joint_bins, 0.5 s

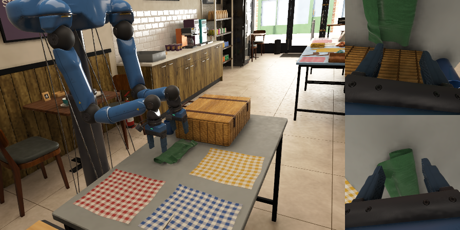R joints -16 6 100 1 -106 -65, 460 -102 879, 1 1 -100, -99 14 -1, 69. L joints -22 9 97 -13 -109 101, 468 111 886, 2 21 -98, -99 12 0, 69. Torso joints 740. Base. Camera 1115 -1030 1451, -49 80 -34, 87 49 -7

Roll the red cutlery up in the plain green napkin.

128 131 108 127 142 93 187 133 131 105 131 144 158 187 128 128 128 128
